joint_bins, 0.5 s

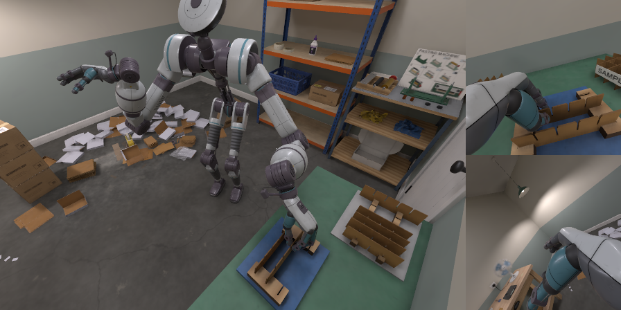R joints 62 27 -11 142 137 115 -77, 610 -407 442, 92 -33 -22, -33 -94 7, 119, tips 21 -14 152, 30 130 154, 6 130 155. L joints 47 42 1 98 7 -87 77, 761 621 71, 35 -2 -94, -27 -96 -8, 2, tips 21 -44 153, 30 -66 155, 5 -68 154. Torso joints 434. Base. Camera 1141 563 793, -68 -29 -67, -37 93 -3

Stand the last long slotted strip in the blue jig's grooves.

128 128 128 128 128 128 128 255 128 128 128 128 128 128 128 128 128 128 128 128 128 128 128 128 35 128 132 128 128 120 128 128 122 128 128 128 128 128
